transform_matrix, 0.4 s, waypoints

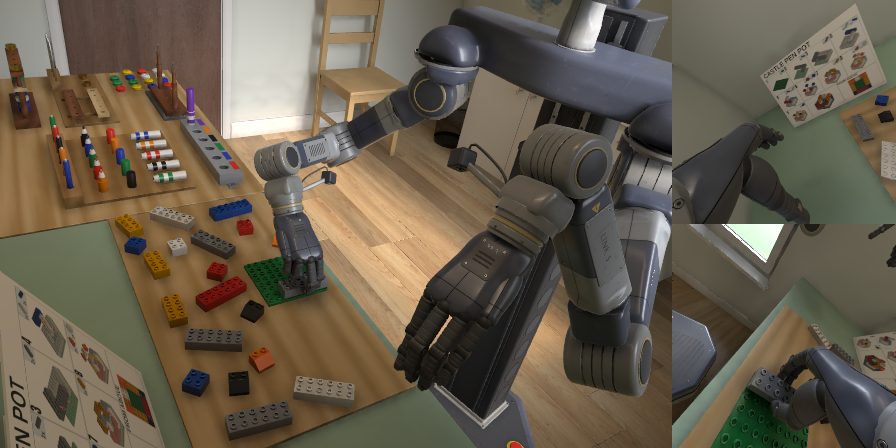R 404 -199 38, -1 1 -100, 22 98 1, 26, tips 15 27 124, 23 68 125, 7 68 125, -10 43 56, -22 42 51. L 547 187 287, 0 0 -100, -100 0 0, 96, tips 15 12 123, 21 -106 124, 4 -106 125, -13 -107 122, -28 -104 102. Base. Camera 962 393 718, -61 -57 -55, -74 66 12
right matrix: -0.976 0.217 -0.006 0.404 0.217 0.976 0.011 -0.199 0.008 0.009 -1.000 0.038; gripper: 0.026; thumb: 0.015 0.027 0.124; index: 0.023 0.068 0.125; middle: 0.007 0.068 0.125; ring: -0.010 0.043 0.056; little: -0.022 0.042 0.051
left matrix: 0.000 -1.000 -0.002 0.547 -1.000 0.000 0.001 0.187 -0.001 0.002 -1.000 0.287; gripper: 0.096; thumb: 0.015 0.012 0.123; index: 0.021 -0.106 0.124; middle: 0.004 -0.106 0.125; ring: -0.013 -0.107 0.122; little: -0.028 -0.104 0.102
base: 0.000 0.000 0.000

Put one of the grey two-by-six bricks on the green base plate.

right matrix: -0.976 0.217 -0.007 0.403 0.217 0.976 0.008 -0.199 0.009 0.006 -1.000 0.035; gripper: 0.029; thumb: 0.015 0.025 0.124; index: 0.023 0.070 0.125; middle: 0.007 0.070 0.125; ring: -0.011 0.042 0.056; little: -0.021 0.041 0.051
left matrix: 0.000 -1.000 -0.001 0.547 -1.000 0.000 0.002 0.187 -0.002 0.001 -1.000 0.288
